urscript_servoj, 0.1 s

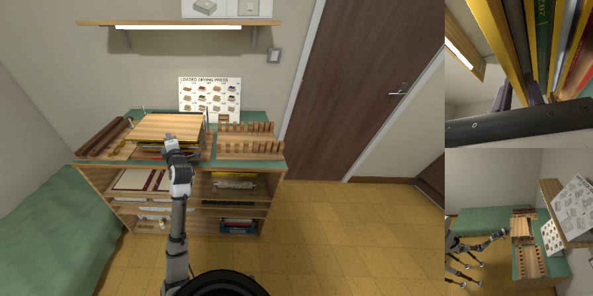R joints -63 24 48 126 8 -55 -112, 803 229 161, 91 42 -1, -1 0 -100, 24. Torso joints 608. Base. Head 0 39. Camera 256 0 551, 78 0 -63, 0 -100 0
servoj([-1.0910, 0.4233, 0.8296, 2.1964, 0.1382, -0.9685, -1.9585])
rq_move(200)
set_torso([0.608])
set_base([0.000, 0.000, 0.0000])
set_head([-0.0002, 0.6799])

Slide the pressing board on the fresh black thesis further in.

servoj([-1.1938, 0.3360, 0.8353, 2.3011, 0.0370, -0.9760, -1.8177])
rq_move(179)
set_base([0.000, 0.000, 0.0003])
